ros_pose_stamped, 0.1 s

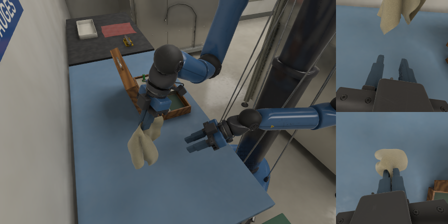R 589 -5 243, 37 -4 -93, 17 -98 11, 6. L 448 56 118, 82 -32 -47, -37 -93 0, 32. Base. Camera 716 393 691, -34 -64 -69, -88 48 -1
right_pose: {position: {x: 0.5891, y: -0.0047, z: 0.2425}, orientation: {x: 0.977, y: 0.095, z: 0.185, w: 0.040}}
right_gripper: {position: 0.0062}
left_pose: {position: {x: 0.4480, y: 0.0559, z: 0.1181}, orientation: {x: 0.841, y: -0.160, z: 0.507, w: 0.096}}
left_gripper: {position: 0.0318}
base: {forward: 0.0000, left: 0.0000, turn_left: 0.000}

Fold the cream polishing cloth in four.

right_pose: {position: {x: 0.5893, y: -0.0047, z: 0.2472}, orientation: {x: 0.967, y: 0.172, z: 0.180, w: 0.052}}
right_gripper: {position: 0.0032}
base: {forward: 0.0000, left: -0.0001, turn_left: 0.000}
